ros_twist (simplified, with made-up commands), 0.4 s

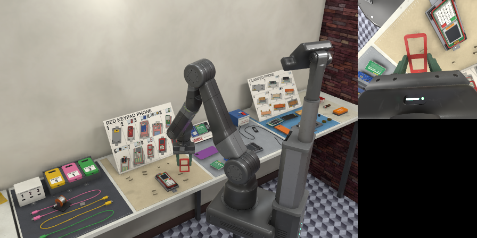R 418 -121 897, 0 -1 -100, 86 51 -1, 51. Base. Camera -327 1117 1931, 47 -75 -47, -86 -51 -3

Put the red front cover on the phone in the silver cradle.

twist: {linear: {x: 0.082, y: 0.167, z: -0.003}, angular: {x: -0.01, y: 0.01, z: 0.94}}
gripper: {position: 0.046}
cmd_vel: {linear: {x: 0.000, y: 0.000}, angular: {z: 0.000}}
